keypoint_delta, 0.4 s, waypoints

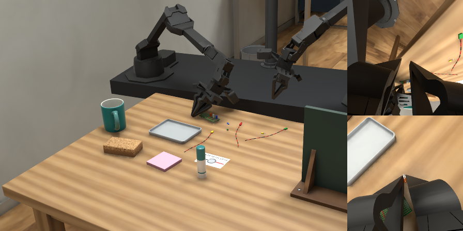R 20 780 1635, -58 79 -20, -31 1 95, 4. L 293 717 1615, -40 91 3, -23 -7 -97, 16. Camera 791, -3 43 90, 100 7 0

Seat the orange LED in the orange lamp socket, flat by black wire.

R509480505490488490502498482 L500500500500500500500500500
